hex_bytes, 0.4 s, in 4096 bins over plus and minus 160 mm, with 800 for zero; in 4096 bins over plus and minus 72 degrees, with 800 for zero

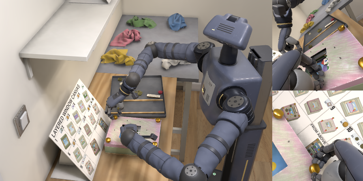R -126 1082 1277, 0 100 0, -96 0 -28, 15, tips 12 32 123, 24 62 124, 5 61 124, -10 42 56, -22 42 51. L -34 1080 1098, -2 96 27, 2 27 -96, 3, tips 15 -39 123, 23 -57 126, 6 -56 126, -10 -40 67, -22 -39 60. Base. Camera 1165, -1 59 81, 100 2 0

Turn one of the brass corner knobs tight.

8007FE8017FF801830FEA8148037F28008008008008008007FC8107FF800800800800800800800800800C0D8017E1803800800800800800800800800800800800800800800800
